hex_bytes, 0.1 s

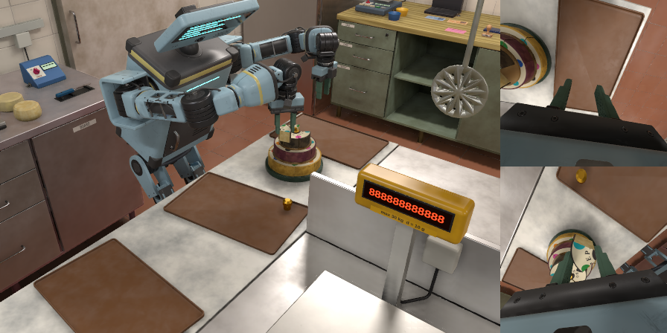R 111 780 1447, 0 100 -1, -98 0 -22, 40. L 280 791 1761, 0 100 0, 65 0 76, 44. Base. Camera 1003, 0 54 84, 100 1 0

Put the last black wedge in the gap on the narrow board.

800800800800800800A9180080080080080080099D8007FE80B
